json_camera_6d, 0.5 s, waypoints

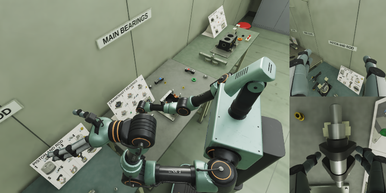R -5 226 1438, 7 64 76, -75 -47 46, 87, tips 0 -51 146, 12 53 146, -12 52 147. L -231 106 502, -97 7 25, 12 -73 67, 126, tips 0 75 145, 12 -74 147, -12 -74 147. Base. Camera 1315, -7 -64 -77
{"right": {"position": [-0.005, 0.226, 1.438], "rotation": [-0.655, 0.605, -0.453, -0.753, -0.471, 0.460], "gripper": 0.087, "thumb": [0.000, -0.051, 0.146], "index": [0.012, 0.053, 0.146], "middle": [-0.012, 0.052, 0.147]}, "left": {"position": [-0.231, 0.106, 0.502], "rotation": [-0.225, -0.681, -0.697, 0.122, -0.729, 0.673], "gripper": 0.126, "thumb": [0.000, 0.075, 0.145], "index": [0.012, -0.074, 0.147], "middle": [-0.012, -0.074, 0.147]}, "base": [0.000, 0.000, 0.000]}

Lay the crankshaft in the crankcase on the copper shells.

{"right": {"position": [-0.005, 0.226, 1.437], "rotation": [-0.655, 0.605, -0.453, -0.753, -0.470, 0.461], "gripper": 0.080, "thumb": [0.000, -0.048, 0.146], "index": [0.012, 0.054, 0.146], "middle": [-0.012, 0.043, 0.147]}, "left": {"position": [-0.231, 0.106, 0.502], "rotation": [-0.223, -0.682, -0.697, 0.122, -0.729, 0.674], "gripper": 0.126, "thumb": [0.000, 0.075, 0.145], "index": [0.012, -0.074, 0.147], "middle": [-0.012, -0.074, 0.147]}, "base": [0.000, 0.000, 0.000]}
